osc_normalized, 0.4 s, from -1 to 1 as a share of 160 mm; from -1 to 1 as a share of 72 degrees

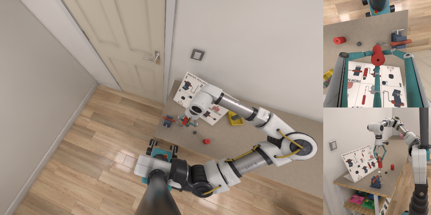R 379 -108 212, 0 0 -100, 69 72 0, 32, tips 0 -21 198, 20 13 199, -19 12 199. Base. Camera 149 8 944, 35 10 -93, 26 -97 0

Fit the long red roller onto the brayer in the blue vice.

[-0.001, -0.003, -0.205, 0.000, 0.000, 0.000, 0.80, 0.000, 0.000, 0.000, 0.000, 0.000, 0.000, 0.000, 0.000, 0.000, 0.000, 0.000, 0.000]
